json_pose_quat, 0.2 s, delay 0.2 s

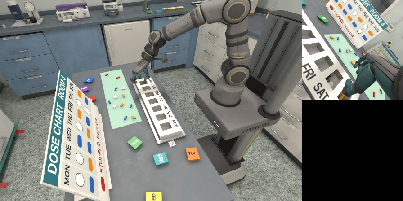R 461 -158 67, 0 0 -100, 98 20 0, 23, tips 13 14 90, 13 64 91, 5 36 62. Base. Camera 607 486 536, -22 -71 -67, -95 31 -2
{"arm": {"position": [0.461, -0.158, 0.067], "rotation": [0.001, -0.631, -0.776, 0.001], "gripper": 0.023, "thumb": [0.013, 0.014, 0.090], "index": [0.013, 0.064, 0.091], "middle": [0.005, 0.036, 0.062]}, "base": [0.000, 0.000, 0.000]}

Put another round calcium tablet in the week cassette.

{"arm": {"position": [0.542, -0.212, 0.051], "rotation": [0.000, -0.581, -0.814, -0.001], "gripper": 0.024, "thumb": [0.014, 0.014, 0.090]}}
